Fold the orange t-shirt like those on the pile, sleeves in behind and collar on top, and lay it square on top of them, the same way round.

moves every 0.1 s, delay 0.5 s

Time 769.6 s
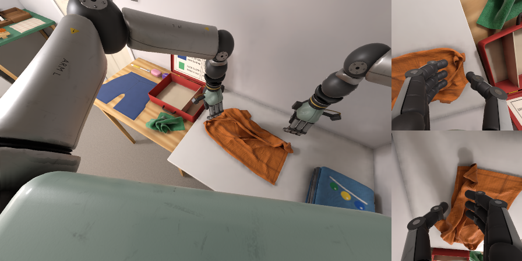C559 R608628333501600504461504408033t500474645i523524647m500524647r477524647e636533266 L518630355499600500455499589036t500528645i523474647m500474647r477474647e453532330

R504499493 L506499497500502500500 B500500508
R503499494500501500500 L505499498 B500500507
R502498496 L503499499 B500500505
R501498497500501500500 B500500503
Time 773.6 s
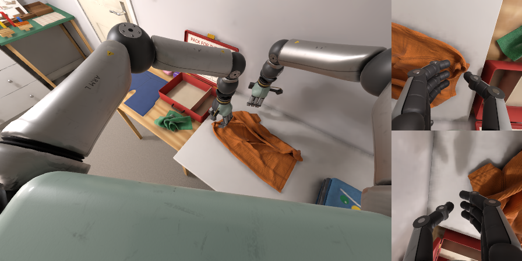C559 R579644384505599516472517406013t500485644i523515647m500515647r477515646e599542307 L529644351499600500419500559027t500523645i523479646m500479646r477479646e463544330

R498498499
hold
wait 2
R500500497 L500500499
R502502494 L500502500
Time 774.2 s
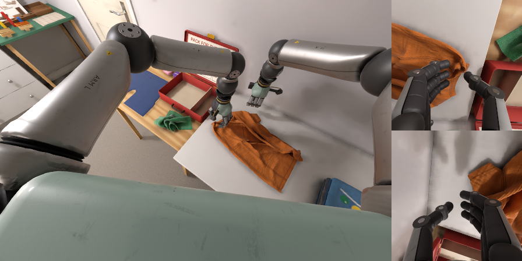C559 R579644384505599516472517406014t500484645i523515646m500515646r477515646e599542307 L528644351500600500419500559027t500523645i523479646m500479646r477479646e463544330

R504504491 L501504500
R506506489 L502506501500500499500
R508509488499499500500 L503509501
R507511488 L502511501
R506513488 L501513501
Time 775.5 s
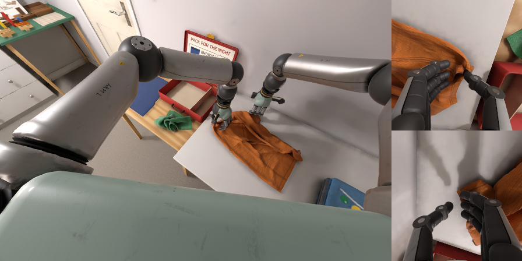C559 R585654376504599514473515405014t500484645i523515646m500515646r477515646e605547304 L531654353500600500419500559027t500523645i523479646m500479646r477479646e467551329

R499499499
hold
R499500499
R499501499
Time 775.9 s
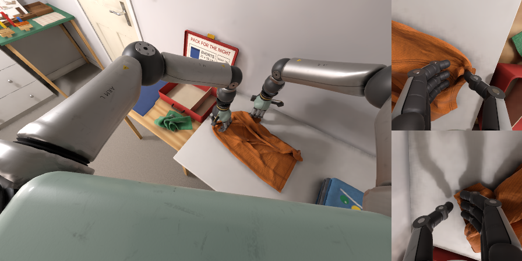C559 R585656376504599514473515405013t500484645i523515646m500515646r477514646e605548304 L531657353500600500420500559027t500523645i523479646m500479646r477479646e468553329

R499502499
R499502500
Rm500500501
hold
Rr500501500
R499502499500500500500r500501500
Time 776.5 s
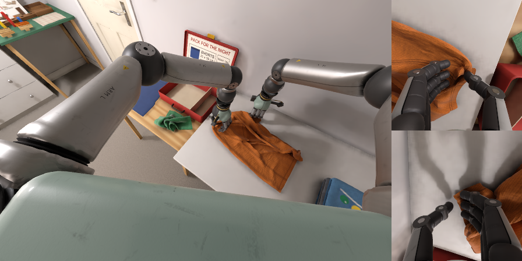C559 R585657376504599514473515405013t500484645i523515646m500515646r477514646e605549304 L531657353500600500420500559027t500523645i523479646m500479646r477479646e468553329

Rm500502501r500501501
hold
Rm500503502
hold
Rr500502501
Rm500503502
Rm500504502
hold
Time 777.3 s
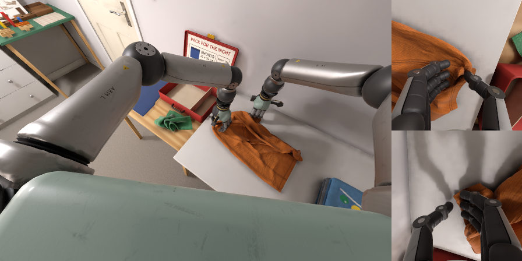C559 R585657376504599514473514405012t500484645i523515646m500514646r477515647e605549304 L531657353500600500420500559027t500523645i523479646m500479646r477479646e468553329

hold
Rm500504502 Lt500497500i500503500m500503500r500503500
Lt500494498m500503499
Rm500505502 Lt500487495i500506498m500506498r500506498
Lt500483493i500508497m500509497r500508497
Lt500482493i500510497m500510498r500510497
Rm500505502r500502500 Li500508498m500508498r500508498
Lt500490496i500507498m500507498r500507498
Lt500493498i500505499m500507498r500505499
Lt500492497i500505499m500509498r500505499
R499502498m500506502 Lt500492497
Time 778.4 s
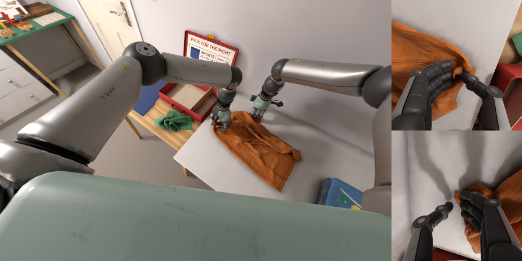C559 R585657376504599514473514405012t500484645i523515646m500514646r477515647e605549304 L531657353500600500420500559007t500510640i523486644m500486644r477486644e468553329

Lt500491497i500503500m500511497r500504500
Lt500491496i500503500
Lt500491496i500503500m500513496r500503500
Lt500490495i500503499m500514495r500503499
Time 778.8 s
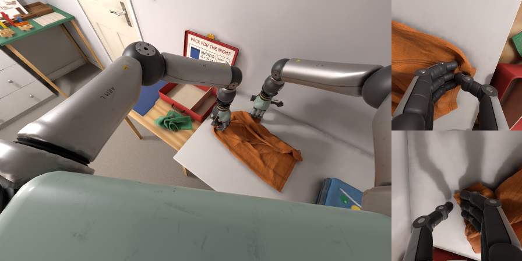C559 R585657376504599514473514405012t500484645i523515646m500514646r477515647e605549304 L531657353500600500420500559000t500504639i523493643m500487645r477493643e468553329

Li500503499r500503499
Lt500490495m500515495
Rr500500501 Li500502500r500502500
Rm500507502
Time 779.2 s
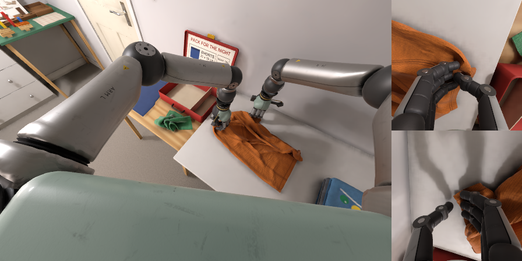C559 R585657376504599514473514405013t500484645i523515646m500514646r477515647e605549304 L531657353500600500420500559000t500502639i523497642m500486646r477497643e468553329

Lt500489494m500516494r500502500
L499497499i500501500m500517494
Rm500507503r500501500 L498494499i500501500r500502499
L497489499t500489494i500502500
L497485498t500489494
L496482496r500501500
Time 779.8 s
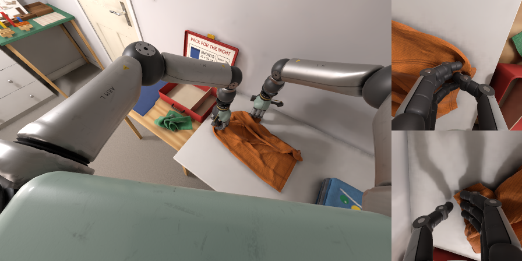C559 R585657376504599514473515405013t500484645i523515646m500515646r477515647e605549304 L531657353500600500420500559000t500501640i523501642m500486647r477500642e468553329

L494481495m500518493
L492483493t500488493r500501500
L492488491i500501500m500519493r500501500
L491491488e490493502
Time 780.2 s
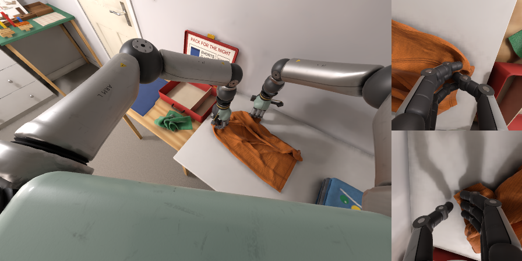C559 R585657376504599514473515405013t500484645i523515646m500515647r477515647e605549304 L530651352500600500419500559000t500500640i523502642m500486648r477502642e466550329

L489492484r500501500e488492502
R499502498 L488494480
L487495477e486495502
Rr500500499 L487496476e489490501
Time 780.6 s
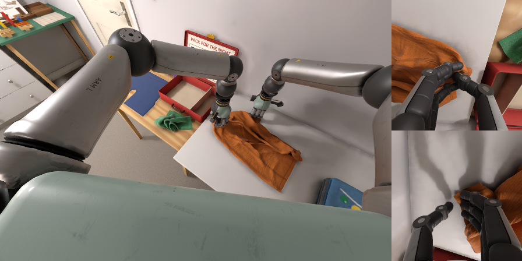C559 R585657376504599514473515405013t500484645i523515646m500515647r477515647e605549304 L528646350500600500420500559000t500500640i523503642m500486648r477502642e462546331

L488497477e492488500
L489498477
L490499478
L491501479
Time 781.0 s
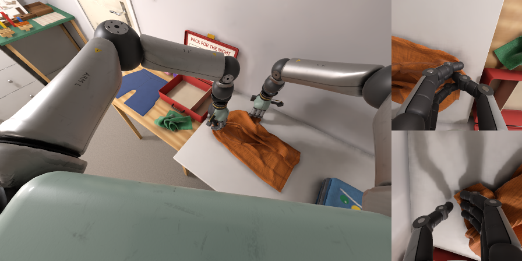C559 R585657376504599514473515405013t500484645i523515646m500515647r477515647e605549304 L523643342500600500419500559000t500500640i523503642m500485648r477503642e455543332

Rr500500501 L491503479
Rm500508502 L491505479
L491506480
L491507479
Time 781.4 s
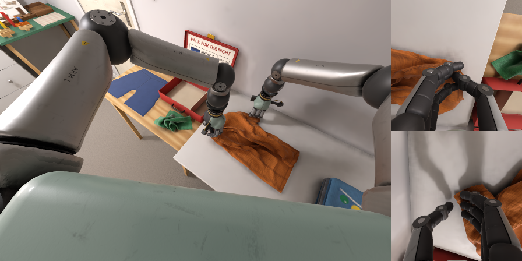C559 R585657376504599514473515405013t500484645i523515646m500515647r477515646e605549304 L518642332500600500419500559000t500500640i523503642m500485648r477503642e451539332

L492508479
L493508481
L494508483
L495506487
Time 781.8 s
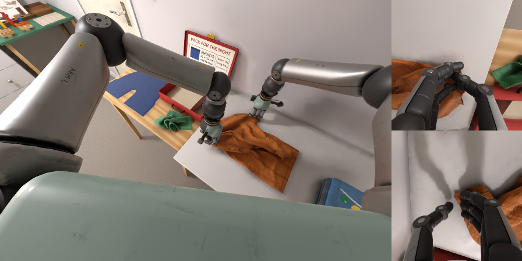C559 R585657376504599514473515405013t500484645i523515646m500515646r477515647e605549304 L515645323500600500419500559000t500500640i523503642m500485648r477503642e449541332

Rm500507503 L497504491
L498503494i500501500
hold
Lm500520493r500501500
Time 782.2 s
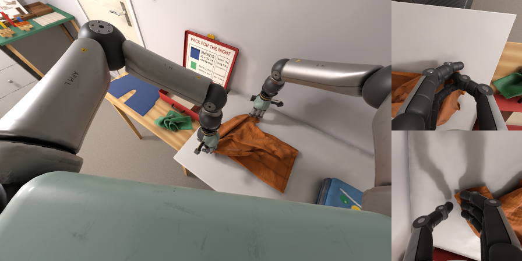C559 R585657376504599514473515405013t500484645i523515646m500515646r477515647e605549304 L512648315500600500419500559000t500499640i523503642m500485648r477503642e448545333

hold
hold
Lt500488494m500520492
hold
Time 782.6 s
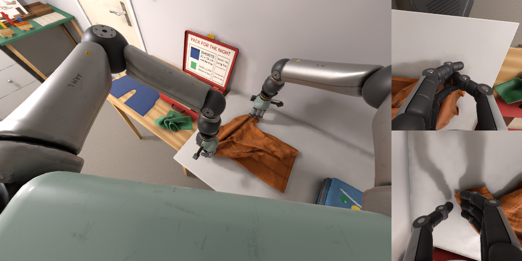C559 R585657376504599514473515405013t500484645i523515646m500515647r477515647e605549304 L511650313500600500419500559000t500499640i523504642m500486649r477504642e448546333

R499499499 Lt500488493
R499497499 Lt500488493i500501500m500521492r500501500
R499495498499499500500t500499501m500507502r500501500
R499490497499498500500t500499500m500505501
R497486497499497500500t500498500i500502500r500502500
R495484496498494500500t500497500m500499499r500502500 Lt500488492m500522491
R494483495497491500500t500498500m500495498r500501500
R491484494497489501500t500496500i500503500m500498498r500503500
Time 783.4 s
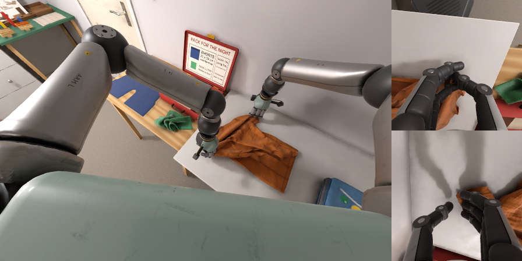C559 R585656376504599514473514405017t500484645i523515646m500519648r477515647e605548304 L511650313500600500419500559000t500499641i523505642m500485649r477504642e448546332

R488486492497487501500t500498500i500502501m500498499r500502500 Lr500501500
R487488490497487500500t500496500i500504500m500503499r500505500
R486491489497488500500t500499500i500502500m500501500r500501500
R486494490497488500500t500496500i500504500m500504500r500504500
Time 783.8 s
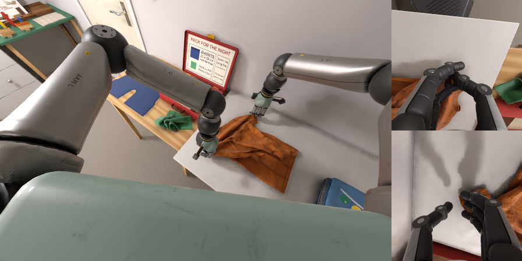C559 R584651375503599511480512403022t500482645i523517646m500522649r477517647e605544304 L511650312500600500419500559000t500498641i523505642m500485649r477505642e448546332

R487497491497488500500t500499500i500501500m500501500r500501500 Li500501499
R487498491498488500500t500495500i500504500m500504500r500504500
R487499491499487500500t500499500i500501500m500501500r500501500
R487499491499487500500t500496500i500504500m500504500r500504500
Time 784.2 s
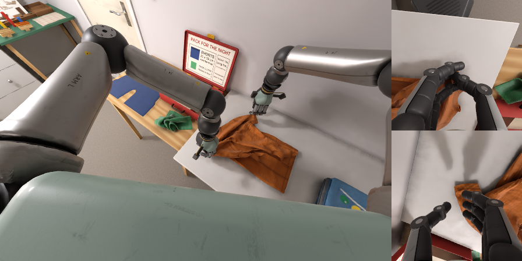C559 R578645371500600507501507400024t500478645i523520646m500520647r477520647e605540304 L511650313500600500419500559000t500498641i523505642m500485649r477506642e448546332

R487499491498487500500t500499500i500501500m500501500r500501500
R487499491498488499500t500496500i500504500m500504500r500504500
R488499491499488499500t500499500i500501500m500501500r500501500
R489499492499489500500t500496500i500504500m500504500r500504500
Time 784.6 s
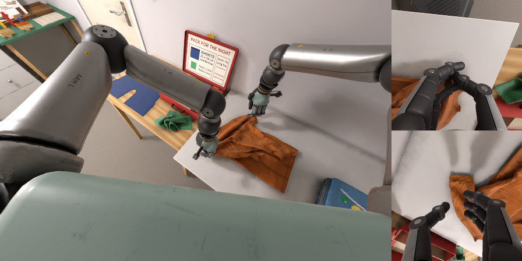C559 R573644367500600504517504402029t500476645i523522647m500523647r477523647e603538304 L511650312500600500419500559000t500498641i523506641m500485649r477506642e448546332

R491499494499491500500t500499500i500501500m500501500r500501500
R493499495499494500500t500496500i500504500m500504500r500504500
R494499496499496500500t500496500e493496503
Ri500503500e494498503
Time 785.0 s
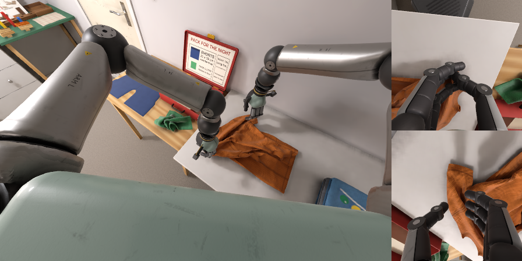C559 R568644364500600501536501407034t500473645i523525647m500526647r477525647e601537305 L511650313500600500419500559000t500498641i523506641m500485649r477506642e448546332

hold
hold
hold
hold
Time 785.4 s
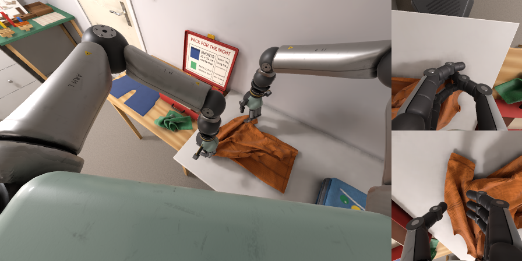C559 R565645362500600500547500412040t500471645i523528647m500528647r477528647e600535306 L511650313500600500419500559000t500498641i523506641m500485649r477506642e448546332

hold
hold
R497504499500499500500
R495509499500498500500
R494510499500498500500
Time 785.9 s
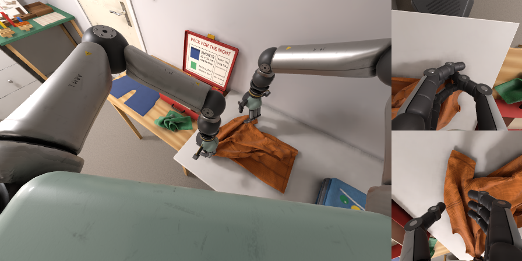C559 R564645362500600500548500412044t500468645i523530647m500530647r477530647e600536306 L511650313500600500419500559000t500498641i523506641m500485649r477506642e448546332

R495510499500498499500
R495510499500497499500
R494510499500497500500e492512505
R494510500500498500500e494514504
R495511499500498500500e496515503
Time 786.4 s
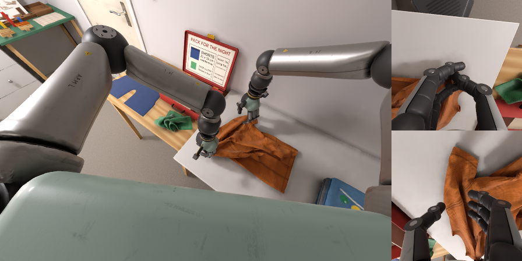C559 R563648362500600499550499413044t500468645i523530647m500530647r477530647e598538307 L511650313500600500419500559000t500498641i523506641m500485649r477506642e448546332

R495510499500498500500
R495508499500498500500
R496505499
hold
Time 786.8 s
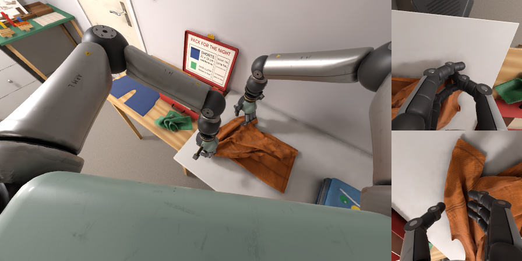C559 R561653362501600499553499415044t500468645i523530647m500530647r477530647e596542309 L511650313500600500419500559000t500498641i523506641m500485649r477506642e448546332

hold
hold
hold
hold
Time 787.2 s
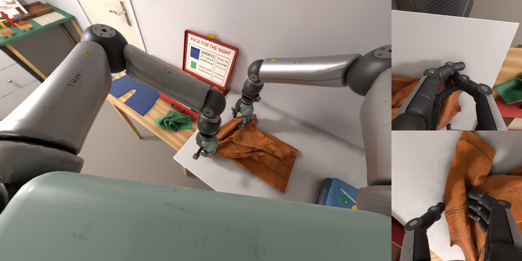C559 R559656362501600499555499417044t500468645i523530647m500530647r477530647e595545310 L511650312500600500419500559000t500498641i523506641m500485649r477506642e448546332

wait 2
R500500499
R500501499
R499502499
R499501499
R499501499
R500502499
hold
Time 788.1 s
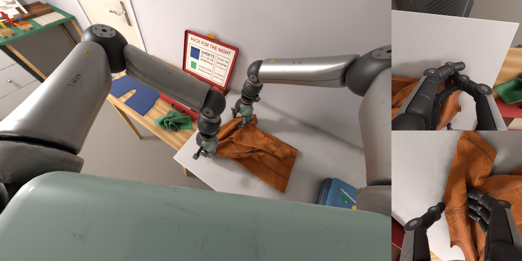C559 R559657362501600499555499417044t500468645i523530647m500530647r477530647e595545310 L511650313500600500419500559000t500498641i523506641m500485649r477506642e448546332

R500502499
Rr500501500
hold
hold
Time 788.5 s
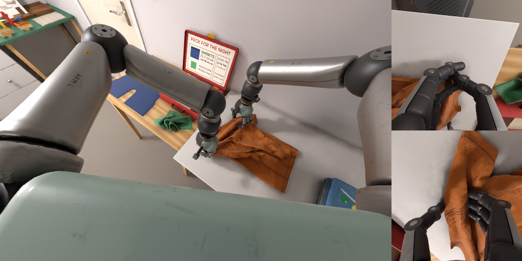C559 R559658362501600499555499417045t500468645i523530647m500530647r477530647e594545310 L511650313500600500419500559000t500498641i523506641m500485649r477506642e448546333

Rm500500499
hold
Rr500500499
Rt500499500
Rt500502500i500498500m500498501r500498500
R500501498t500505499m500498500
Rt500511498i500495499m500496500r500495500
Rt500515496i500492498m500493499r500493499
R499501499t500518494i500489498m500490498r500489498
Rt500514496m500491498
R499501500500500500500t500506499m500495499
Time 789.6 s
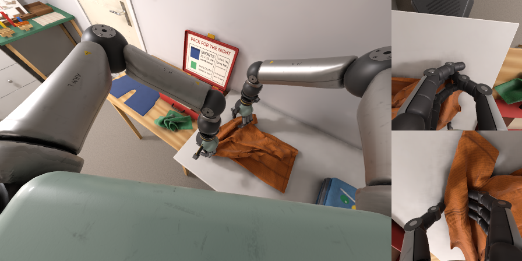C559 R559658362501600499555499417042t500470645i523529647m500529646r477529646e594545310 L511650313500600500419500559000t500498641i523506641m500485649r477506642e448546333

Rt500499502i500498501m500498501r500498501
R499501499t500496503
Rt500496503m500500501
Rt500496502m500500501
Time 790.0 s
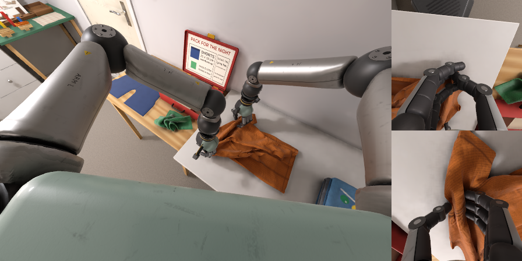C559 R559658362501600499555498417018t500486640i523520645m500521645r477521645e594546310 L511650313500600500419500559000t500498641i523506641m500485649r477506642e448546333

hold
Rt500497501i500500501r500501501
R499501499500500500500t500496501i500502501m500502501r500502501
Rt500494501i500504501m500503501r500504501
Rt500494501m500503501
Rt500494501i500504501m500503501r500504501
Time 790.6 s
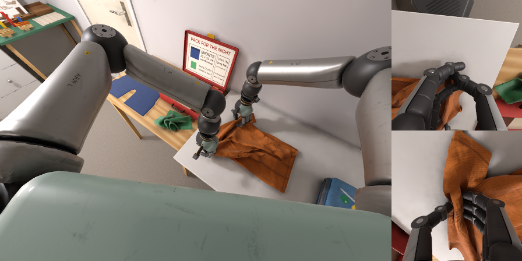C559 R559658362501600498555498417020t500482644i523519646m500520646r477519646e594546310 L511650313500600500419500559000t500498641i523506641m500485649r477506642e448546333

Rt500495501i500504501m500503501r500504501
Rt500500501i500501500m500501500r500501500
Rt500504500i500498500m500498500r500498500
Rt500509498i500496499m500496499r500496499
Rt500511497i500494499m500495499r500494499
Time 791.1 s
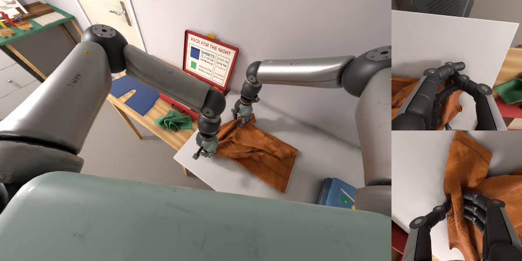C559 R559658362501600498555498417025t500478644i523521646m500521646r477521646e594546310 L511650313500600500419500559000t500498641i523506641m500485649r477506642e448546333

R500501498t500515494i500492498m500492498r500492498
Rt500512495i500492498m500492498r500492498
R500501499t500513495i500491498m500491498r500491498
hold
Rt500507498
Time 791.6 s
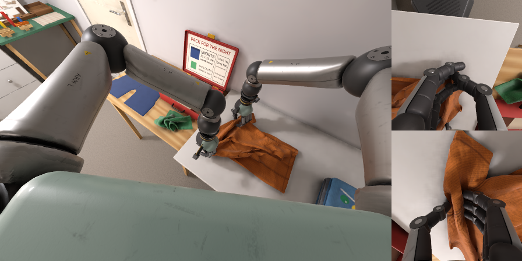C559 R559658362501600498555498417018t500483643i523519646m500519646r477519646e594546310 L511650313500600500419500559000t500498641i523506641m500485649r477506642e448546333

R499501499t500504499i500498500m500494499r500497500
Rt500507497i500497499m500492498r500496499
Rt500507497r500495499
Rt500512494i500494498m500490497r500493497
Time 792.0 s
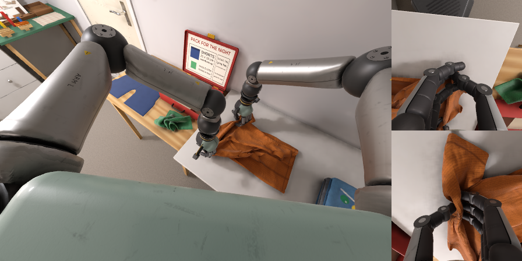C559 R559658362501600498555498417005t500492640i523511644m500515645r477512644e594546310 L511650313500600500419500559000t500498641i523506641m500485649r477506642e448546333

Rt500513494m500489497r500492497
Ri500494498
Ri500494498m500488497
Rt500513494
Rr500493498
hold
Ri500495498m500487496
Rt500514493r500492497
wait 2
R500498498501500501500i500494498 L500496499
R501494498502500501500 L500493499
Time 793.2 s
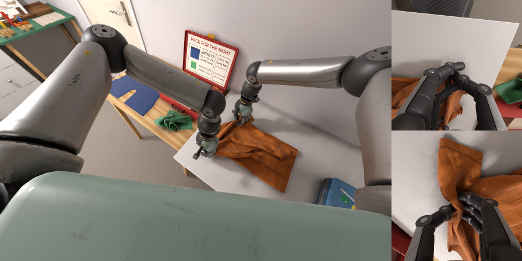C559 R559658362501600498555498417004t500493641i523507644m500515646r477510645e594546310 L511650313500600500419500559000t500498641i523506641m500485649r477506642e448546333

R502489498 L501489499501501500500
R502484497m500486495r500492497 L502486498
R503479497t500514492 L502482498500502500500
R504475496500499500500 L502478498500503500500
R504473496 L503476499500503501500e505475497
R505472496500500500500 L503475498500503501500e507469495
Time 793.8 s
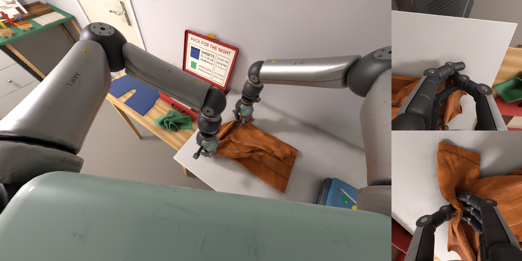C559 R559656361500600500556500417004t500493642i523506643m500515646r477509645e596544309 L511647312500600500420500560000t500498641i523506641m500485649r477506642e448544332

R505472495500501500500t500515492 L503475498500504500500e502473495
R506472494 L503475498500504500500
R507472493500501500500 L502474498500504500500
R507474492500502500500m500485495 L502475497500505500500e501477493
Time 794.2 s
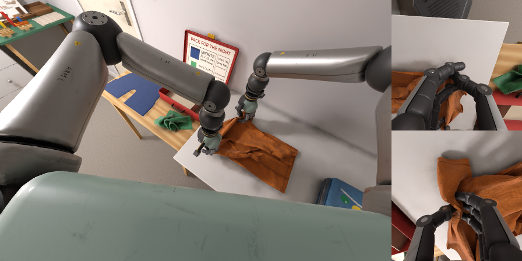C559 R561646360500600500556500417004t500493642i523505643m500515646r477508644e600538306 L513638312500600500422500563000t500498641i523506641m500485649r477506642e449537331

R508474490500503501500 L503476497500506500500e504470490
R510474489501503501500 L503476497501507501500e504474491
R511475488501503501500i500496499 L503476498501508501500e503481492
R511476487501504501500 L503477498501508501500
